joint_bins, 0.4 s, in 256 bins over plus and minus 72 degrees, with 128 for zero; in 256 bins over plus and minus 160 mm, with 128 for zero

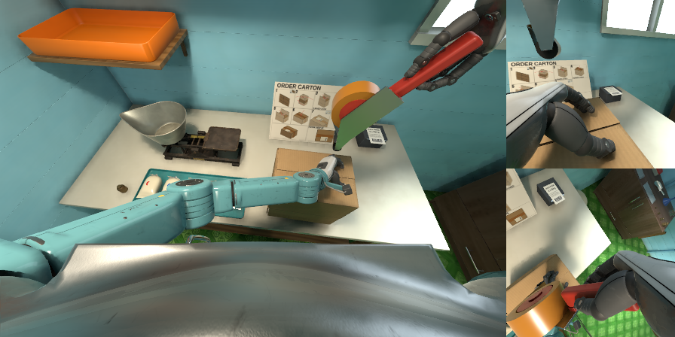R joints 129 53 -113 86 115 -110 122, 416 -327 570, -15 57 -81, -12 -82 -56, 16, tips 19 30 124, 21 61 126, 4 59 125. L joints 43 -15 -88 65 -8 -38 113, 371 -301 248, -2 -72 -70, -98 15 -13, 63, tips 22 -12 126, 21 -84 127, 6 -96 125. Torso joints 518. Base. Head 0 58. Camera 87 1 760, 52 0 -85, 0 -100 0

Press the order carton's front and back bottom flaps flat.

126 96 127 127 139 133 154 3 127 128 127 128 128 128 128 128 128 128 128 128 128 128 128 128 113 128 126 127 128 131 128 128 132 128 129 128 128 128 128 128
